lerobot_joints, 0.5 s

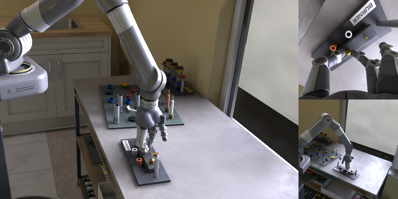R joints 41 46 -14 103 8 39 -102, 398 -428 62, 0 0 -100, 90 44 0, 13, tips 0 -20 176, 30 99 175, 0 16 178, -30 100 175. Torso joints 816. Base. Camera -284 -1272 759, 57 71 -42, 80 -60 6
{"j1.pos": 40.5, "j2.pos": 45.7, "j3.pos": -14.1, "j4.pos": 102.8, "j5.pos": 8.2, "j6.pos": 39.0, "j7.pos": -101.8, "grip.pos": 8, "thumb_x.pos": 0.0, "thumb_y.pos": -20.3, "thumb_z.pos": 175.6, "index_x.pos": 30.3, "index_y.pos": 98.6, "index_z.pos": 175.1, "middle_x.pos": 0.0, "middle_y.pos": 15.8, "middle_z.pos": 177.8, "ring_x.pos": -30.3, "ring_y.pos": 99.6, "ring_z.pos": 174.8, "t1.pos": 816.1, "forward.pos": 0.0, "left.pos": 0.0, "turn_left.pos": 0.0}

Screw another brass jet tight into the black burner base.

{"j1.pos": 32.5, "j2.pos": 47.8, "j3.pos": -24.6, "j4.pos": 102.6, "j5.pos": 20.3, "j6.pos": 42.1, "j7.pos": -67.3, "grip.pos": 0, "thumb_x.pos": 0.0, "thumb_y.pos": -8.8, "thumb_z.pos": 171.6, "index_x.pos": 30.3, "index_y.pos": 96.3, "index_z.pos": 175.8, "middle_x.pos": 0.0, "middle_y.pos": -2.8, "middle_z.pos": 169.8, "ring_x.pos": -30.3, "ring_y.pos": 99.3, "ring_z.pos": 175.0, "t1.pos": 816.1, "forward.pos": 0.0, "left.pos": 0.0, "turn_left.pos": 0.0}
